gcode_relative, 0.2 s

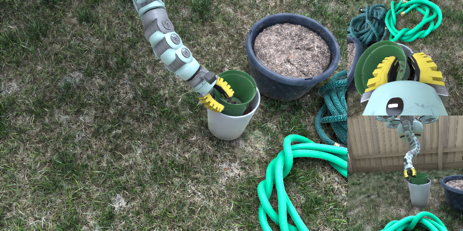R 590 46 219, 80 20 -56, 12 -98 -17, 28. Camera 880 -501 1108, -35 39 -85, 74 67 0

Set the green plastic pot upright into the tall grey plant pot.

G91 G1 X-3.4 Y0.9 Z22.0 A0.4 B-0.4 C0.0 S68.1
